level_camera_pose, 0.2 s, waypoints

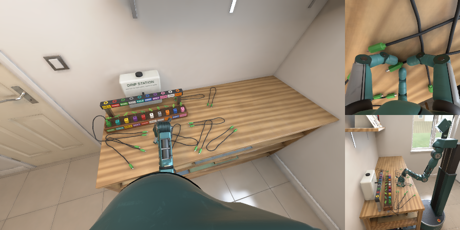R -72 709 379, 0 100 0, 39 0 -92, 24, tips 0 -20 137, 17 10 134, -18 10 137. Base. Camera 709, 0 77 64, 100 0 0
R482677345500600500539500408024t500500500i500500500m500500500 B500500500

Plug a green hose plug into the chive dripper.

R482678345500600500540500408019t500505500i502501503m505497500
